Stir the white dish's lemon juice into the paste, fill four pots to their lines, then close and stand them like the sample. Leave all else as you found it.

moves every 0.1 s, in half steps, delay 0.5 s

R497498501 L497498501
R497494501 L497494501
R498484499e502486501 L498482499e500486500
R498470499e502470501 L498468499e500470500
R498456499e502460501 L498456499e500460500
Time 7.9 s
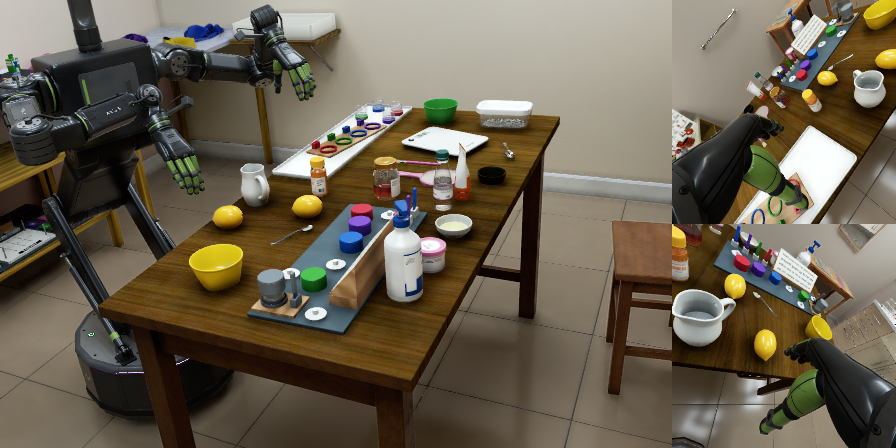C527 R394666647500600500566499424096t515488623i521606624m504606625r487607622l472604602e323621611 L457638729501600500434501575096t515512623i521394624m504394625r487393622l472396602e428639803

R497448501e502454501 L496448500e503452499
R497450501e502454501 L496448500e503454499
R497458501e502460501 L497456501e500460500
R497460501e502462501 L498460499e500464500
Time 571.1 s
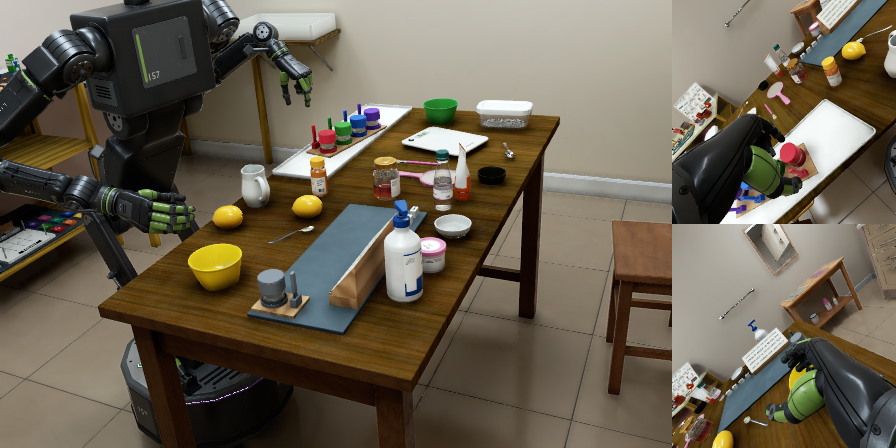C527 R407653583588526540541500409066t515506624i521587625m504587625r488587622l473588610e285626607 L460651750504600497422505562040t515490625i515416625m506456574r490460566l479461559e376639763

hold
hold
hold
hold
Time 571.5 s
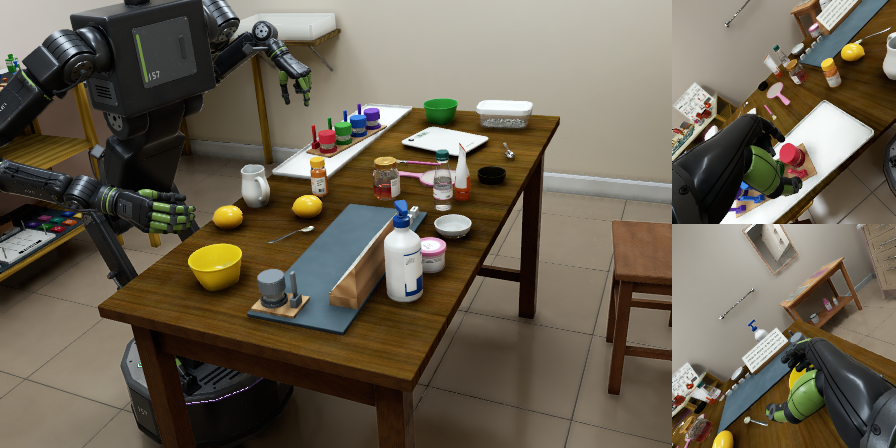C527 R407653583588526540541500409066t515506624i521587625m504587625r488587622l473588610e285626607 L460651749504600497422505562040t515490625i515416625m506456574r490460566l479461559e376638763

hold
hold
hold
hold
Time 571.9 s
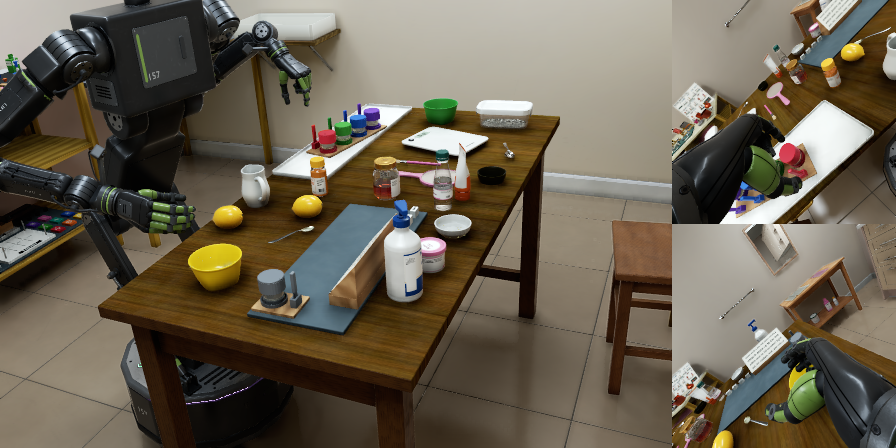C527 R407653583588526540541500409066t515506624i521587625m504587625r488587622l473588610e285626607 L460651749504600497422505562040t515490625i515416625m506456574r490460566l479461559e376638763

hold
hold
hold
hold
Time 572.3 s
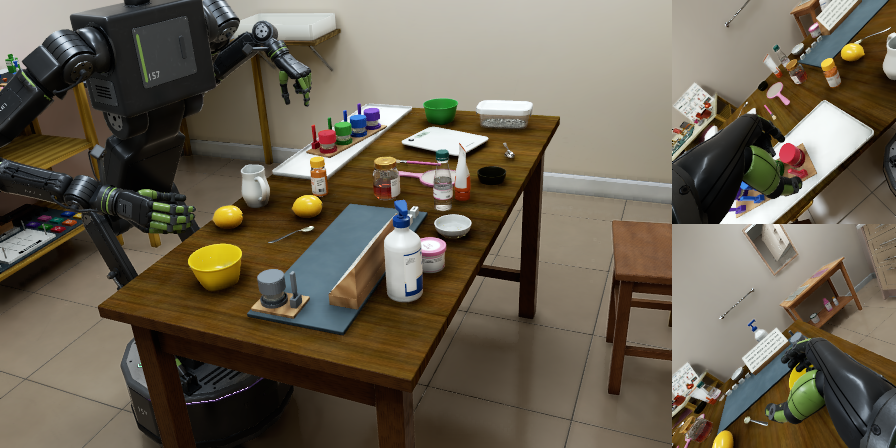C527 R407653583588526540541500409066t515506624i521587625m504587625r488587622l473588610e285626607 L460651749504600497422505562040t515490625i515416625m506456574r490460566l479461559e376638763

hold
hold
hold
hold
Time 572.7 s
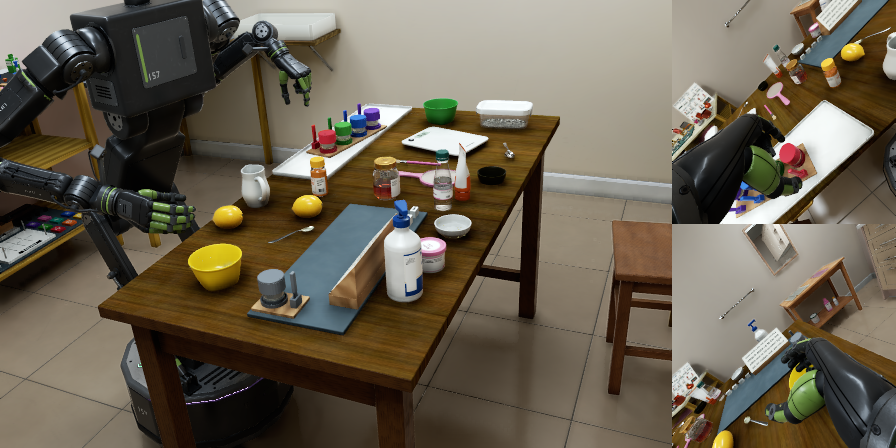C527 R407653583588526540541500409066t515506624i521587625m504587625r488587622l473588610e285626607 L460651749504600497422505562040t515490625i515416625m506456574r490460566l479461559e376638763

done
